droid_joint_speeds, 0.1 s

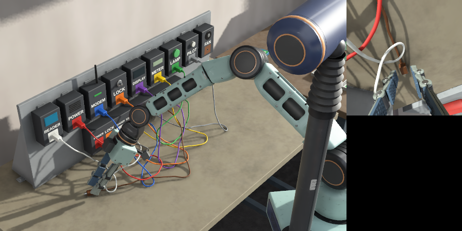R joints -36 58 36 82 -8 22 -45, 299 653 37, -12 56 -82, -97 -23 -1, 32. Torso joints 369. Base. Camera -996 556 1209, 81 -9 -58, -11 -99 0

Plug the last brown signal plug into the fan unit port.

[-0.05, 0.10, -0.03, -0.08, -0.02, -0.03, 0.00, 0.77, 0.000, 0.000, 0.000, 0.00]
